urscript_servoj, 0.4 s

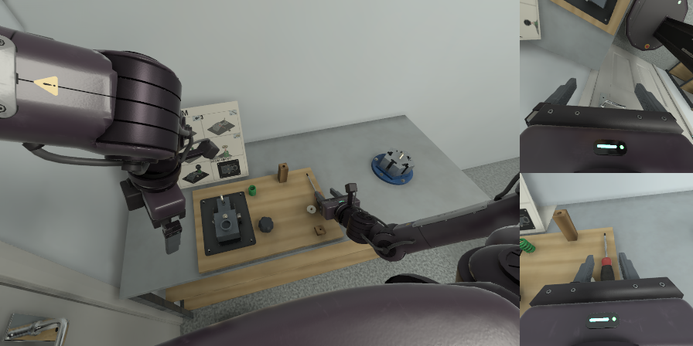R joints 55 72 -126 105 46 -32 -101, 461 -361 90, 85 -6 -52, -6 -100 1, 46. L joints 148 10 -125 123 -60 42 117, 354 100 373, -2 28 -96, -95 -30 -6, 110. Torso joints 847. Base. Head -17 52. Camera 126 -25 751, 58 -17 -79, -29 -96 0
servoj([0.9614, 1.2497, -2.2058, 1.8286, 0.8006, -0.5666, -1.7660]) # right
rq_move(148) # right
servoj([2.5824, 0.1680, -2.1892, 2.1485, -1.0442, 0.7358, 2.0422]) # left
rq_move(0) # left
set_torso([0.847])
set_base([0.000, 0.000, 0.0000])
set_head([-0.2904, 0.9126])

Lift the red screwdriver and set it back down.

servoj([0.8887, 1.2161, -2.1579, 1.7747, 0.8301, -0.5489, -1.7662]) # right
set_base([0.000, 0.000, 0.0002])
